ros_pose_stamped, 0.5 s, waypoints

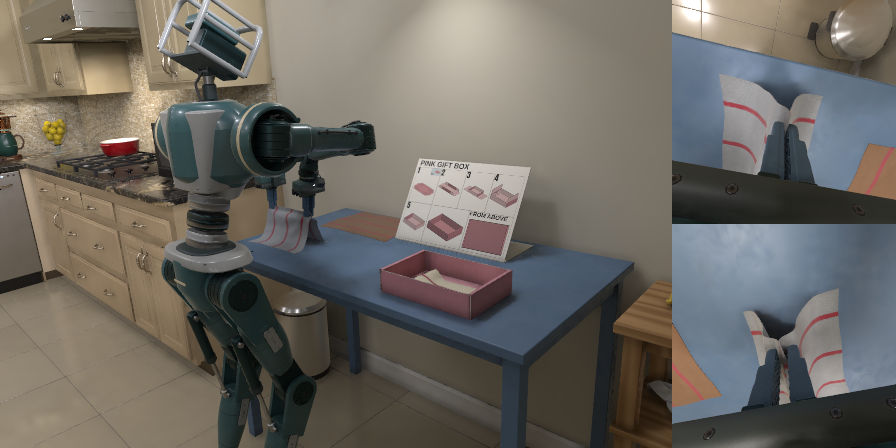R 408 91 919, 1 13 -99, -100 0 -1, 10. L 409 298 919, -1 -1 -100, 100 0 -1, 2. Base. Camera -709 -1260 1374, 65 71 -28, 72 -69 -7
right_pose: {position: {x: 0.4076, y: 0.0915, z: 0.9193}, orientation: {x: -0.706, y: 0.705, z: 0.045, w: 0.049}}
right_gripper: {position: 0.0104}
left_pose: {position: {x: 0.4089, y: 0.2984, z: 0.9188}, orientation: {x: 0.708, y: 0.707, z: -0.005, w: 0.001}}
left_gripper: {position: 0.0025}
base: {forward: 0.0000, left: 0.0000, turn_left: 0.000}

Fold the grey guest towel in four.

right_pose: {position: {x: 0.4394, y: 0.0420, z: 0.9746}, orientation: {x: -0.706, y: 0.706, z: 0.036, w: 0.037}}
right_gripper: {position: 0.0052}
left_pose: {position: {x: 0.4399, y: 0.2490, z: 0.9743}, orientation: {x: 0.708, y: 0.706, z: -0.009, w: 0.006}}
left_gripper: {position: 0.0008}
base: {forward: 0.0000, left: -0.0001, turn_left: 0.000}
